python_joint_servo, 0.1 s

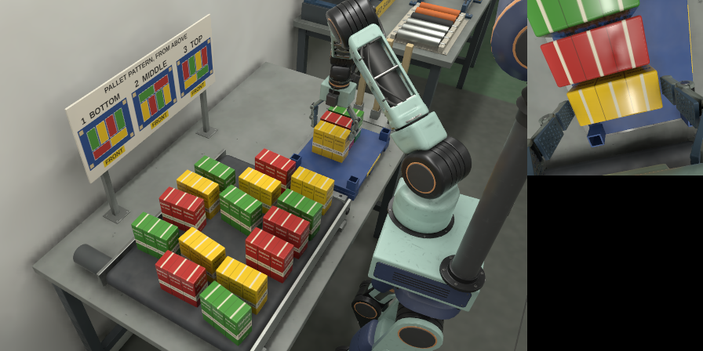R joints 27 50 -34 97 38 44 18, 360 -406 70, 1 0 -100, -99 12 -1, 123. Torso joints 425. Base. Camera 56 843 1065, 29 -66 -69, -91 -41 0
arm.servo_j([0.465, 0.872, -0.591, 1.697, 0.662, 0.773, 0.315])
arm.gripper.move(0.123)
torso.move(0.425)
base.move(0.000, 0.000, 0.000)

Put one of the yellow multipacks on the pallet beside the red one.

arm.servo_j([0.464, 0.871, -0.590, 1.701, 0.663, 0.770, 0.313])
arm.gripper.move(0.124)
